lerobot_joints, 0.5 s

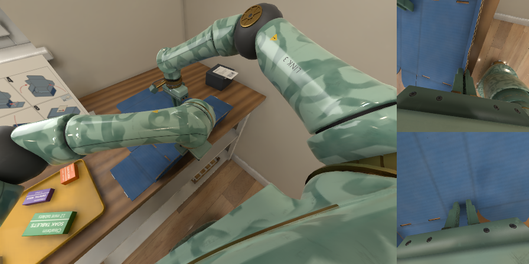R joints 117 15 -136 62 145 -72 -56, 641 -183 815, 0 0 -100, 95 32 0, 16. L joints 97 -7 -93 103 101 -112 74, 395 -123 855, 31 -8 -95, -91 -30 -27, 3. Torso joints 217. Base. Camera 183 -37 1242, 52 -30 -80, -49 -87 0
{"right_j1.pos": 117.2, "right_j2.pos": 14.9, "right_j3.pos": -136.3, "right_j4.pos": 62.0, "right_j5.pos": 145.4, "right_j6.pos": -72.1, "right_j7.pos": -56.4, "right_grip.pos": 15, "left_j1.pos": 97.2, "left_j2.pos": -7.5, "left_j3.pos": -93.0, "left_j4.pos": 103.3, "left_j5.pos": 101.4, "left_j6.pos": -111.8, "left_j7.pos": 74.3, "left_grip.pos": 2, "t1.pos": 217.3, "forward.pos": 0.0, "left.pos": 0.0, "turn_left.pos": 0.0}

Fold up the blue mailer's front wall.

{"right_j1.pos": 116.5, "right_j2.pos": 14.3, "right_j3.pos": -137.3, "right_j4.pos": 61.8, "right_j5.pos": 146.0, "right_j6.pos": -70.9, "right_j7.pos": -57.2, "right_grip.pos": 15, "left_j1.pos": 98.9, "left_j2.pos": -3.0, "left_j3.pos": -84.6, "left_j4.pos": 99.6, "left_j5.pos": 111.9, "left_j6.pos": -110.1, "left_j7.pos": 65.1, "left_grip.pos": 0, "t1.pos": 216.8, "forward.pos": 0.0, "left.pos": 0.0, "turn_left.pos": 0.0}
